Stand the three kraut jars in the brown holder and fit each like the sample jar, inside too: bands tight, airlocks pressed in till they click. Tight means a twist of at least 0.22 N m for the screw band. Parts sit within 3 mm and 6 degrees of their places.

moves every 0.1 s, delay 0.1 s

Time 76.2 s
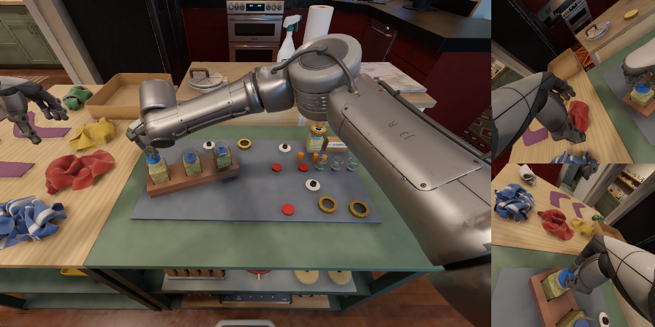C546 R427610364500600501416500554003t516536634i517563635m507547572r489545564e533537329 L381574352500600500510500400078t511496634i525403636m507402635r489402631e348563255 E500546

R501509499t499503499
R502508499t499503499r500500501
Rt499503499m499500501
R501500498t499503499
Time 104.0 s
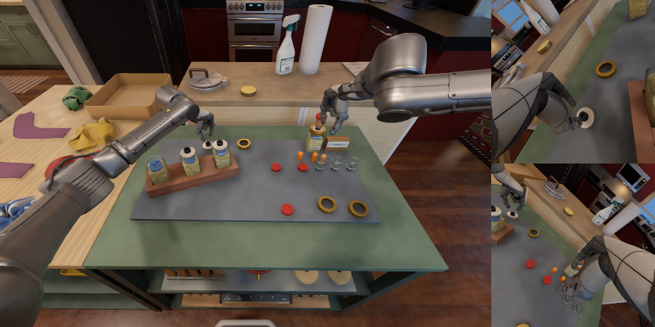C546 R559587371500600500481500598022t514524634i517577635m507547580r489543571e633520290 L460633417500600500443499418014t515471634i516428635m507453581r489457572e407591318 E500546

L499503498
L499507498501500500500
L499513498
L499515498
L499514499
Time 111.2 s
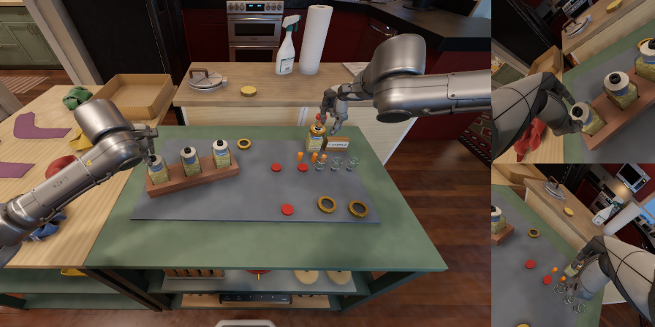C546 R559587371500600500481500598022t514524634i517577635m507547580r489543571e633520290 L426610364499600501519502402022t514476634i516423636m507453579r489457571e371598284 E500546

L500479498
L500486499
hold
hold
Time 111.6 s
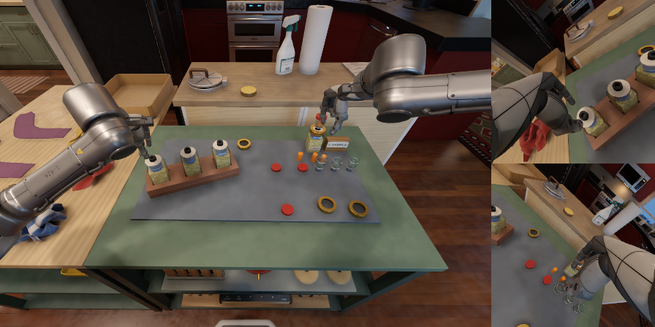C546 R559587371500600500481500598022t514524634i517577635m507547580r489543571e633520290 L426603364499600502519502402021t514476634i516423636m507453579r489457571e371595287 E500546

hold
Lt500501500i500499500m500500501
Lt499508501i501490501m499500510
Lt497520501i503479501m498485537
Lt495529500i507471500m498456551
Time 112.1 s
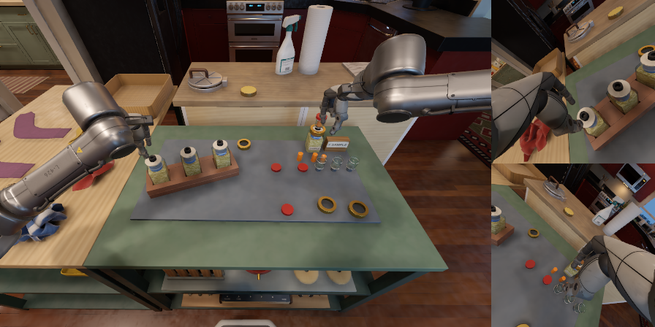C546 R559587371500600500481500598022t514524634i517577635m507547580r489543571e633520290 L426603364499600502519502402025t514478635i516420636m507454582r489457571e371595287 E500546

Lt496526498i507477499m500443542
Li506487498m502452518
Lm502473502
hold
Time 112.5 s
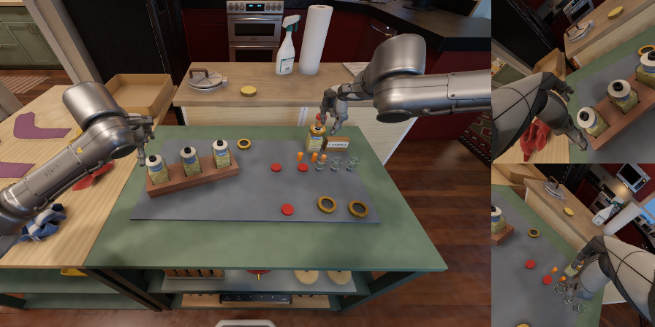C546 R559587371500600500481500598022t514524634i517577635m507547580r489543571e633520290 L426603364499600502519502402101t509509633i525389635m506395636r489457571e371595287 E500546

hold
L506499503t501495501i500505501m500505500
L513499509t501491500i500509500m500509500
L524499517t502489500i500511500m500511500
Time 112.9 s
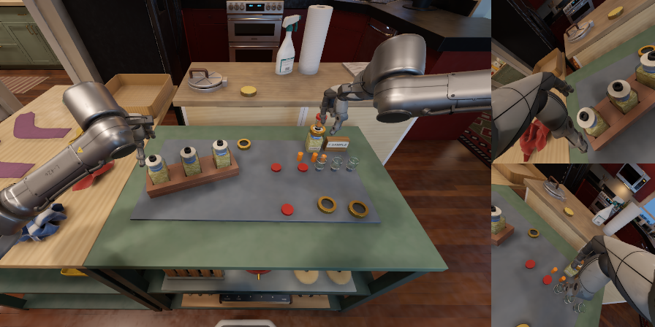C546 R559587371500600500481500598022t514524634i517577635m507547580r489543571e633520290 L427603365499600502519502402103t509509633i525389635m507389635r489457571e372595288 E500546

L532499523t502490500i500510500m500511500
L539499527t501496500i501504500m500505500
L542499529500500499500t501496500i500505500m500504500
L543499530t500495500i500502500r500500499
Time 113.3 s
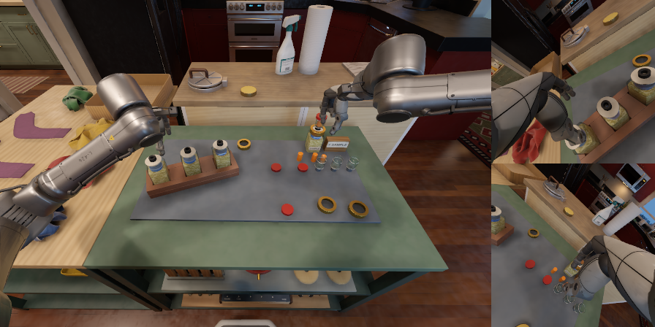C546 R559587371500600500481500598022t514524634i517577635m507547580r489543571e633520290 L441603375499600501519501402078t511496634i526402636m507402635r489457571e387595304 E500546

L542499530t500499500i500501500r501500500
L542499530t500499500i500501500m500501500r500500501e538490529
L542499531r500500501
L542499531501500500500
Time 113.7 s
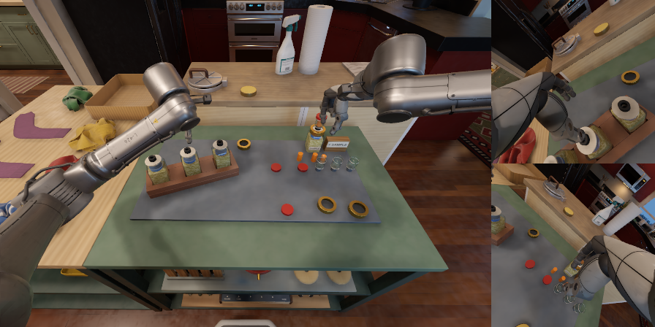C546 R559587371500600500481500598022t514524634i517577635m507547580r489543571e633520290 L459603389499600500519500402073t511493634i525404635m507404635r489457572e403591316 E500546

L542501530
L542506529
L540512529501500499500
L535522526
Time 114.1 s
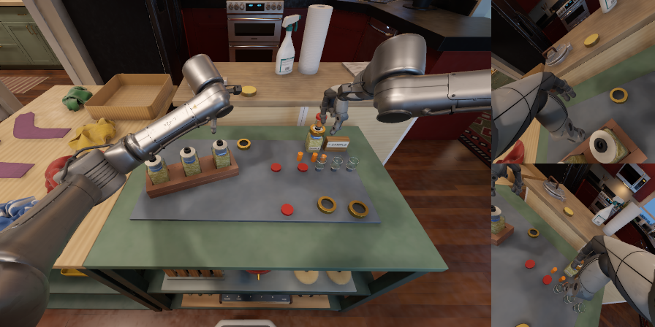C546 R559587371500600500481500598022t514524634i517577635m507547580r489543571e633520290 L477605402499600499519500402072t511493634i525405635m507404635r489457572e421587324 E500546

L531531523
L527538520e531505503
L524541517501500499500e529506501
L521541515
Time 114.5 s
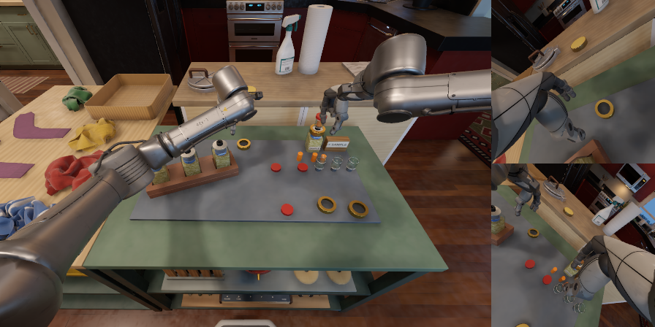C546 R559587371500600500481500598022t514524634i517577635m507547580r489543571e633520290 L489616411499600499519499402072t511493634i525405635m507404635r489457572e431587325 E500546

L518537514
L513528510
L508519506
L503509502
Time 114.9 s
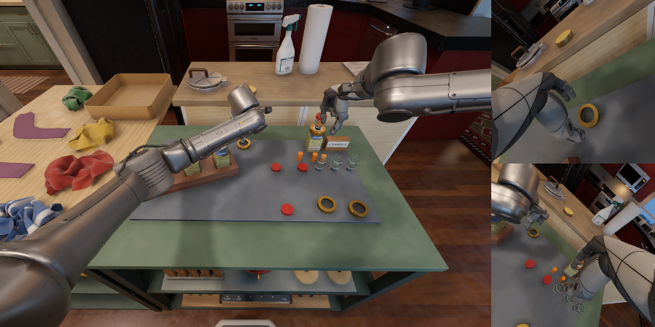C546 R559587371500600500481500598022t514524634i517577635m507547580r489543571e633519290 L497631417499600499519499402072t511493634i525405635m507404635r489457572e442589325 E500546

L500503500
hold
hold
L499503498
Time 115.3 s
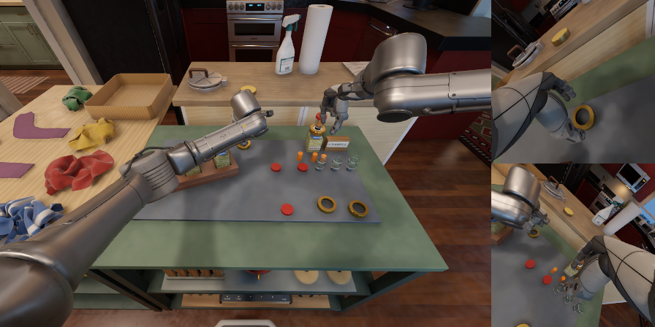C546 R559587371500600500481500598022t514524634i517577635m507547580r489543571e633519290 L498634418500600500519500402072t511493634i525405635m507404635r489457572e444590325 E500546

L499508498
L499514498
L498517499t500498500i500502500m500502500
L498516499i500501500m500501500
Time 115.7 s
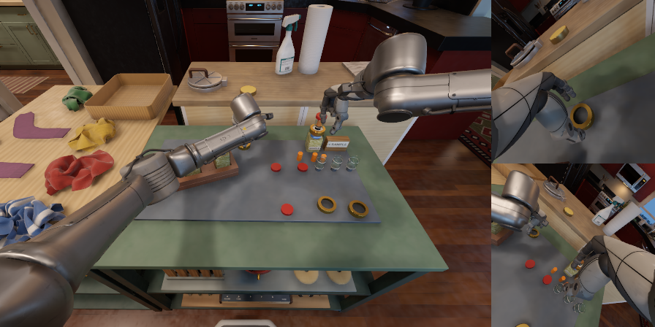C546 R559587371500600500481500598022t514524634i517577635m507547580r489543571e633520290 L498638418500600500519500402072t511493634i525405635m507404635r489457572e445592323 E500546

L499511498t500494500i500502500m500503500r500500499
L499506498t500498500m500501500
Lt501496500i500505500m500504500
L499500499t501494500i500507500m500507500
